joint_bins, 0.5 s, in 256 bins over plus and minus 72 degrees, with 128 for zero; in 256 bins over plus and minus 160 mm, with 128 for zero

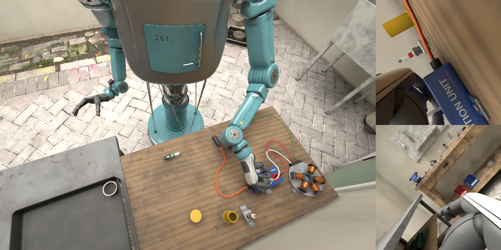R joints -35 5 5 76 54 61 71, 190 -433 744, 99 -17 1, -17 -98 -7, 96, tips 15 -12 123, 21 106 124, 4 106 125. L joints 32 24 -51 79 -43 -70 13, 575 327 827, 31 91 -28, -94 33 4, 0, tips 13 -36 105, 19 -57 109, 7 -45 62. Torso joints 321. Base. Camera 661 -16 1460, -47 8 -88, 8 100 5

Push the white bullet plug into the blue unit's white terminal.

128 128 128 128 128 128 128 255 128 128 128 128 128 128 128 128 128 128 128 128 129 128 128 128 0 126 135 133 126 121 135 128 128 128 129 128 128 128
